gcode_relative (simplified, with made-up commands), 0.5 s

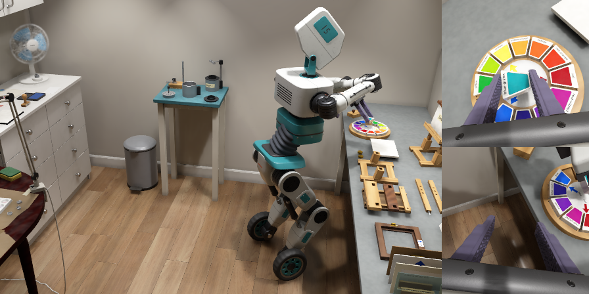R 343 157 871, 56 32 -77, 50 -87 0, 70. L 560 82 846, 43 -49 -76, -82 -57 -9, 47. Base. Camera -1157 -2072 1958, 30 84 -45, 94 -33 1

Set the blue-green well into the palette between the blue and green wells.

T2 G91 G1 X41.6 Y50.4 Z-13.7 A1.0 B-1.3 C23.1 S36.9
